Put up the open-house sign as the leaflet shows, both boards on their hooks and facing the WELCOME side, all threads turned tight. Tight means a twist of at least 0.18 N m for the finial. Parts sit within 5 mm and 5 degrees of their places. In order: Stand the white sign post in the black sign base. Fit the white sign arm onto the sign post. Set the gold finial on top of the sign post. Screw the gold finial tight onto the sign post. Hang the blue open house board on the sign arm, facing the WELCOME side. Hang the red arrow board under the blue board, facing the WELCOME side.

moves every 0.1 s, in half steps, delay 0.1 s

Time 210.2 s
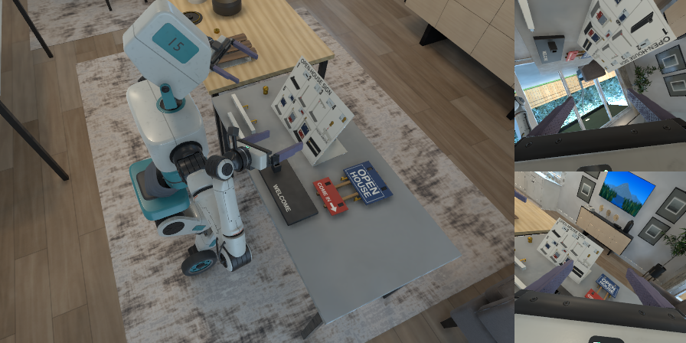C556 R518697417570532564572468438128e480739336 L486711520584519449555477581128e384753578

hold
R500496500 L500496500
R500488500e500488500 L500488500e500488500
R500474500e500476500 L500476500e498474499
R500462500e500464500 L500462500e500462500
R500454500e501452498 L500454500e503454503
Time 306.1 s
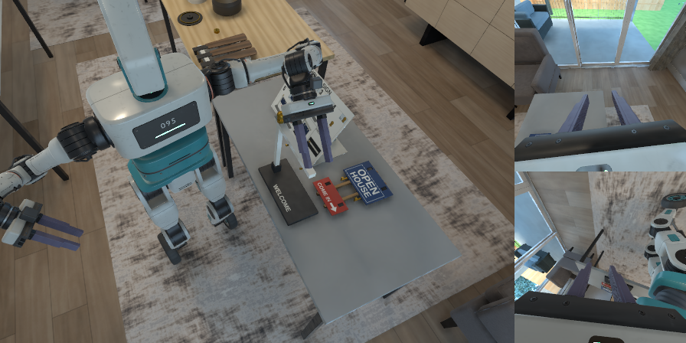C556 R367724337571571494477532592042e305722399 L541674372523565428410485458056e543669483

B551500500
B557500500
B561500500
B564500500
B567500500
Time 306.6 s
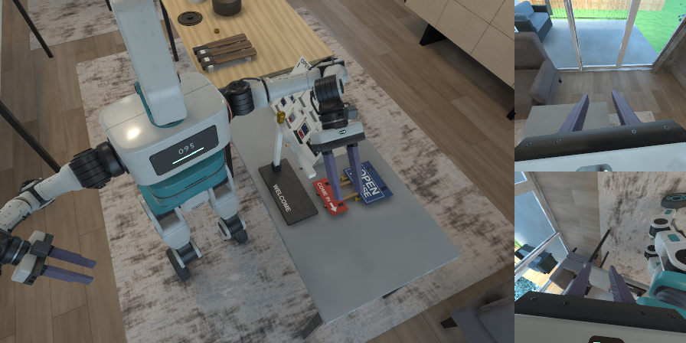C556 R385724311570571494476531592042e323722373 L559674346523565428410485458056e561669457

B569500499
B569500499
B567500500
B565500500
R499500502 B562500500
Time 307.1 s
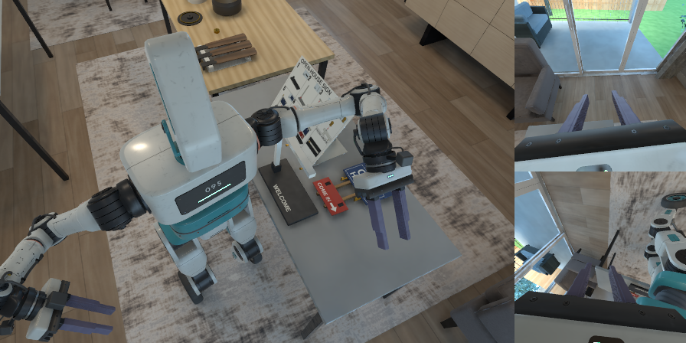C556 R406724280570571494477531592042e344721343 L581674315523565428410485458056e582669426

B557500500
B551500500
B544500500
B537500500
B529500500
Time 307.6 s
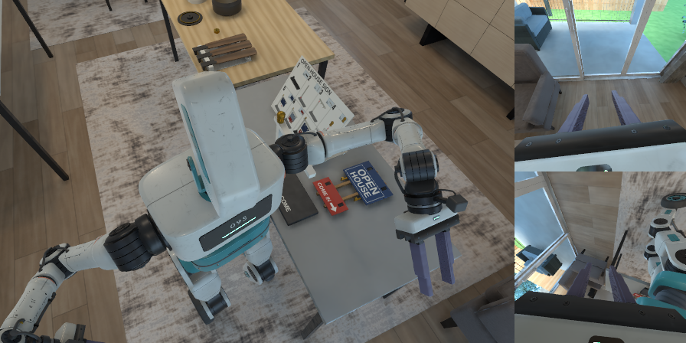C556 R423724257570571494476531592042e360722321 L597674291523565428410485458056e598669404

B521500500
B512500500
B504500501
B499500505
B499500511
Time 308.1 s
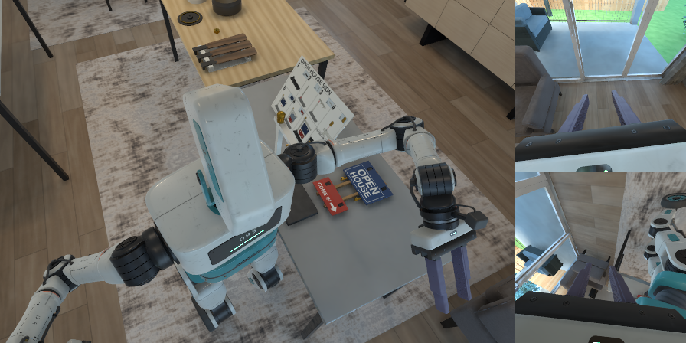C556 R426724253570571494476531592042e363721315 L600674289523565428411485458056e601669400

B500500518
B501500524
L502500501 B501500530
R502500501 B500500536
L501500502500498500500 B500500542
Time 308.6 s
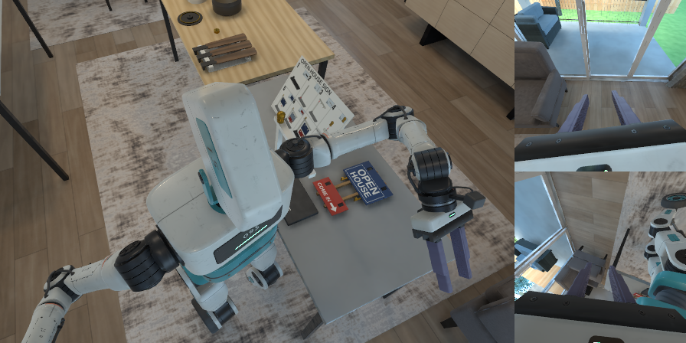C556 R436724249571571501467531589042e368722305 L606674302531565430415485449056e596669413

B500500548
B500500553
B500500558
B500500563
B500500567
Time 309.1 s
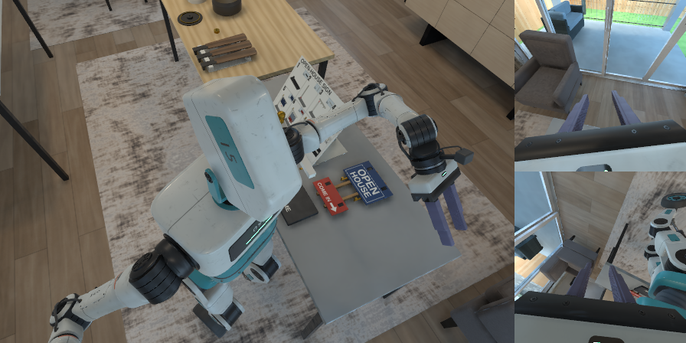C556 R460724245569571516449531580042e381721285 L614674332545565439428485432056e581669438

L499500502 B500500570
B500500574
B500500577
R502500501 B500500579
B500500581
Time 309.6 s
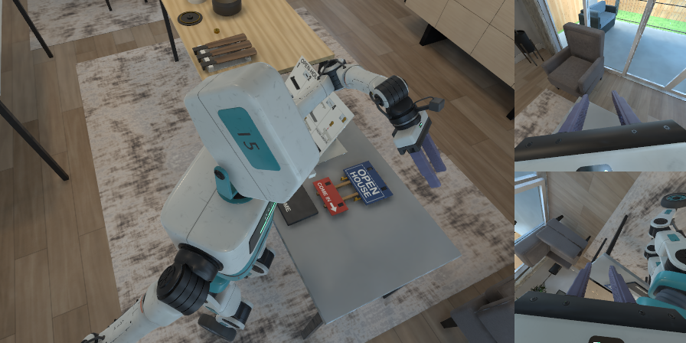C556 R492724246561571535428531562042e405721262 L615674374561565454451485414056e553669466

B500500582
B500500583
B500500584
B500500584
B500500583
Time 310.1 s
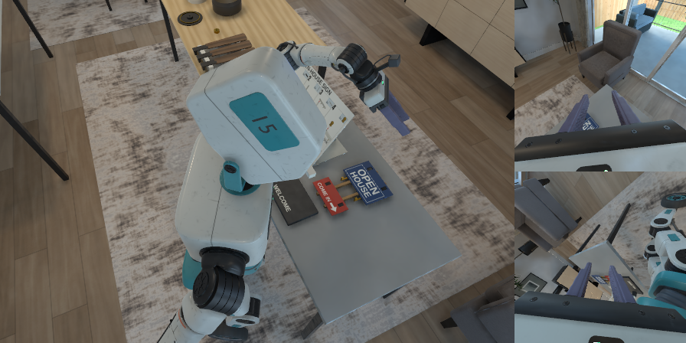C556 R525724259547571553412531537042e438721246 L602674419572565475480485403056e514669487

B500500581
B500500580
B500500578
B500500576
B500500572
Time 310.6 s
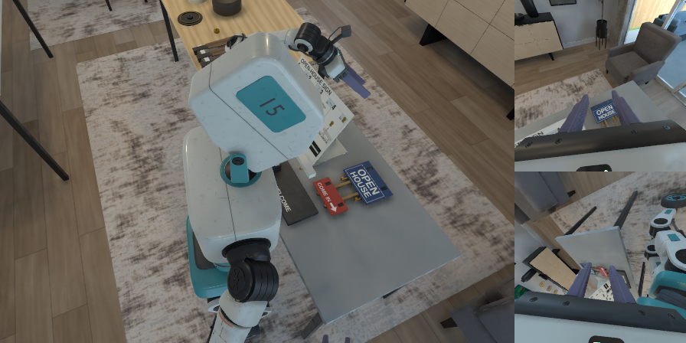C556 R552724280529571564405531508042e472721242 L577674456576565498510485402056e473669494

B500500569
R501498498 B500500565
B500500560
B500500555
B500500551
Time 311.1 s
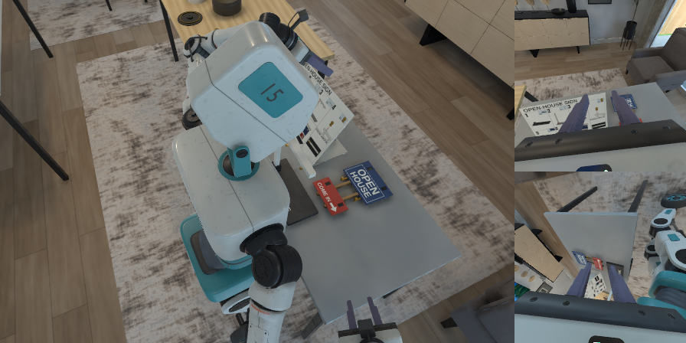C556 R568724302513571570406531485042e500721246 L550674479574565517534485407056e440669491

L502500501 B500500546
B500500540
L502500499 B500500533
R499502498 B500500527
B500500521
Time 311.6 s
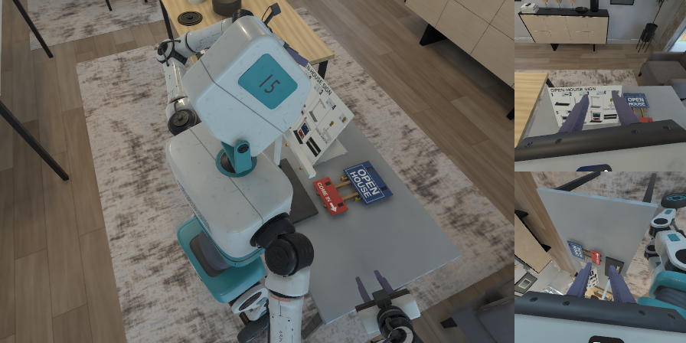C556 R575724317503571571409531472042e515721252 L532674489571565527547485413056e421669485

B500500515
L502500499 B500500509
hold
L500500500
hold
hold
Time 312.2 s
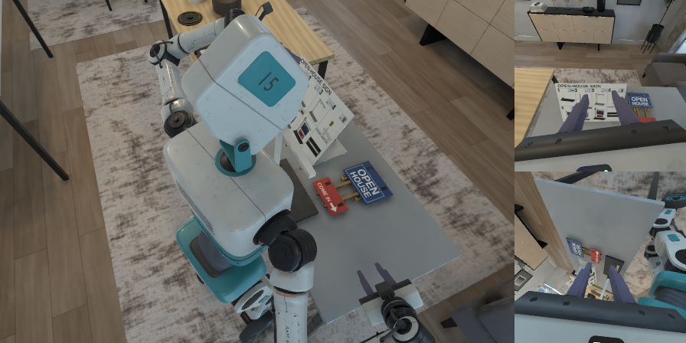C556 R576724320501571571410531469042e518722253 L528674491570565529549485414056e417669484

R510506515504496495504 L500500500
R520514533507492490512
R533524553511490482500
R540530570515486475522
R546534578518484472500
